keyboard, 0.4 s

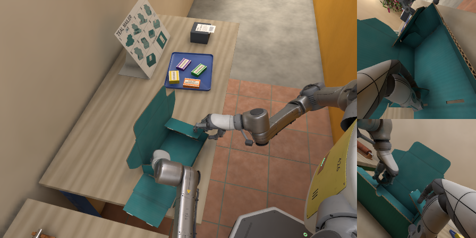R 74 867 602, -54 84 8, -83 -54 13, 35, tips 14 15 125, 15 87 127, 7 47 80, -11 44 71. L -112 923 474, -36 93 1, -2 1 -100, 0, tips 19 -44 121, 20 -58 122, 7 -49 65, -11 -46 61. Base. Camera 957, -2 78 62, 100 3 0

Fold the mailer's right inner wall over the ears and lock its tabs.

R> a14 f14 w2 q5 l7 x8 thumb 0 4 0 index 0 -5 -1 middle 0 0 -5 ring 0 0 -5
